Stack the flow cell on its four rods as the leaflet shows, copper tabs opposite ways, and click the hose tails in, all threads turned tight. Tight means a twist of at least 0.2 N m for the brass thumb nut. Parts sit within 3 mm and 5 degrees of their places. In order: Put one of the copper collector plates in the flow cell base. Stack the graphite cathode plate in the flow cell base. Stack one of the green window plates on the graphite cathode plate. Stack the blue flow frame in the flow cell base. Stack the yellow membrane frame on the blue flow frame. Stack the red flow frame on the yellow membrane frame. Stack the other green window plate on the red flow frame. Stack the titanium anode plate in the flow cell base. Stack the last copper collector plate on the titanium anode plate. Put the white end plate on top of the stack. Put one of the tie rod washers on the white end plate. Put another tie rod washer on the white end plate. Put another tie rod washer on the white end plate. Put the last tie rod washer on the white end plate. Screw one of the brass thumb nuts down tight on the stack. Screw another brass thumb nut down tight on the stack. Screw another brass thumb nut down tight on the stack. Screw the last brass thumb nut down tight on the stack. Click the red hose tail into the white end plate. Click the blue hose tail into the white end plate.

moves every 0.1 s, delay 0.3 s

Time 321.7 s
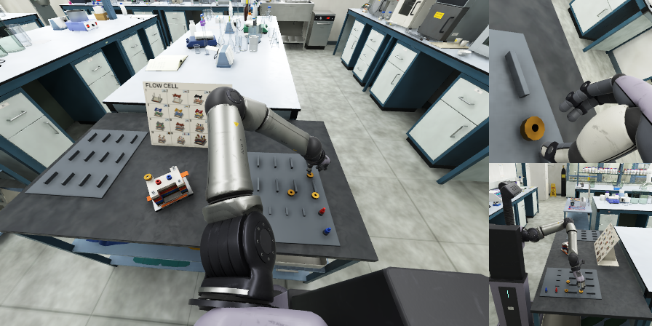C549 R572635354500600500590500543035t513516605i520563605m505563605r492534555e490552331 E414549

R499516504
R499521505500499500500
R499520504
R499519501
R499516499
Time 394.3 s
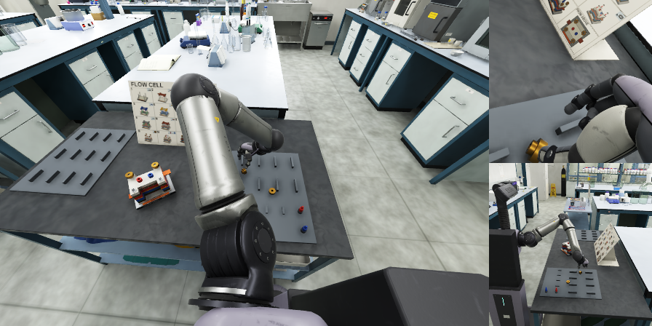C549 R500633363480597488449500586027t512511605i513566605m505536562r491534555e476541322 E414549

hold
hold
hold
R501502499496499506500
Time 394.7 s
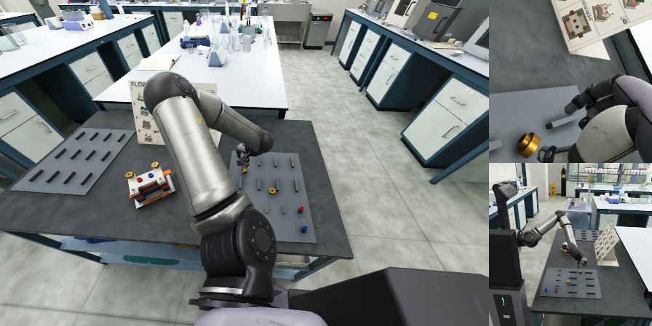C549 R500632363499600499449500586027t513512604i513567605m505536563r491534555e468539317 E414549

R503504499492499512500
R505506500489498517500
R505507500488498519500
R505508499488498519500
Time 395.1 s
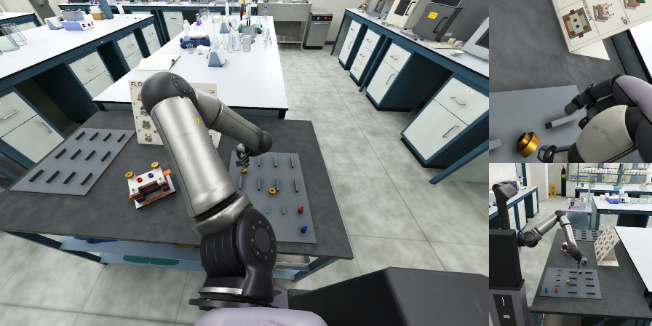C549 R499633363499600499449500586027t513512604i513567605m505536563r491534555e468539317 E414549

R504508498488498519500
R505508498488498519500
R505508499488498520500
R505508499488498520500
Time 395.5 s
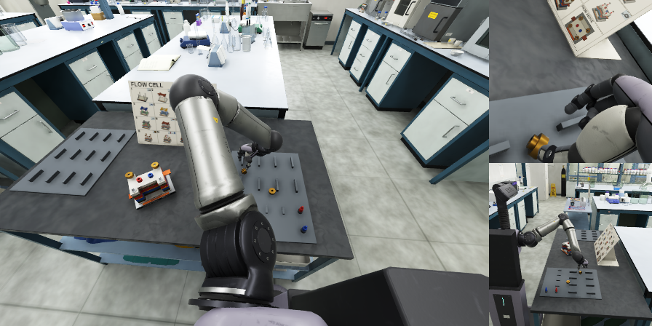C549 R500635362479597486447501585027t513512604i513567605m505536563r491534555e477543324 E414549

R504508499487498519500
R503508499487499519500
R503509499488499518500
R502512498492499513500
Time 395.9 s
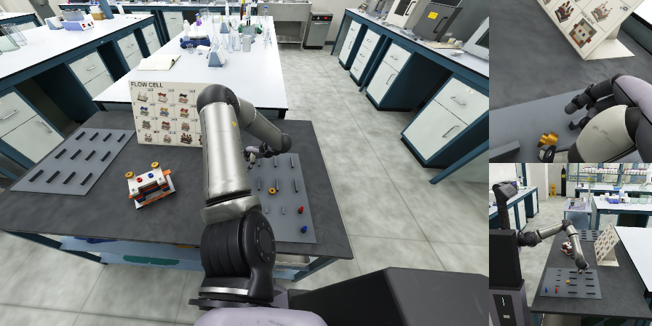C549 R501638362458586472445500583027t513512604i513567605m505536563r491534555e487551330 E414549

R502514498
R500515498
R499514499
R499510499
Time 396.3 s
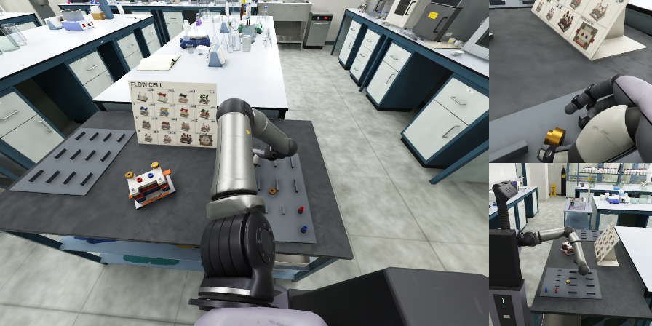C549 R502640361443572460443500582027t513512604i513567605m505536563r491534555e496561333 E414549

R499505500500500500500
hold
hold
hold
